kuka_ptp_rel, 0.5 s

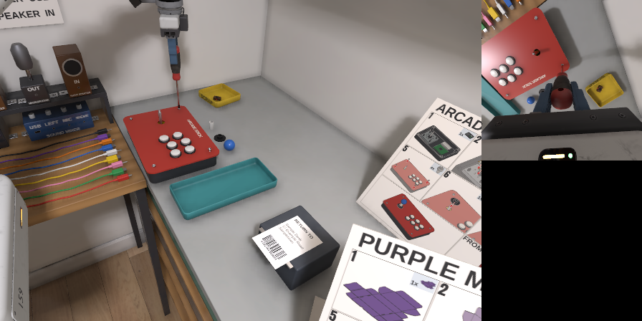R joints -44 56 52 0 71 67, 580 495 223, 0 0 -100, 40 92 1, 31. Torso joints 570. Base. Camera 319 -346 554, 40 66 -63, 88 -48 6

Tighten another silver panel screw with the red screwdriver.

PTP_REL {A1 -0.09, A2 0.18, A3 -0.33, A4 0.21, A5 -0.19, A6 62.04}
GRIP(21.6)
